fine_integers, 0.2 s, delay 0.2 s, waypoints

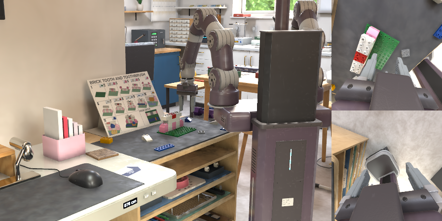R 313 -233 856, -1 0 -100, -33 -95 0, 94. L 387 272 840, 0 1 -100, -49 -87 -1, 48. Base. Camera -1666 717 1319, 96 -16 -23, -16 -99 0
31271,-23258,85601,30968,-5188,-93,9400,38691,27226,84012,-30268,8003,-15,4845,0,0,0

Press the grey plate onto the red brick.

31237,-23229,85644,30982,-5188,-88,9400,33764,21793,78845,-31286,2801,-94,4845,4,0,-1
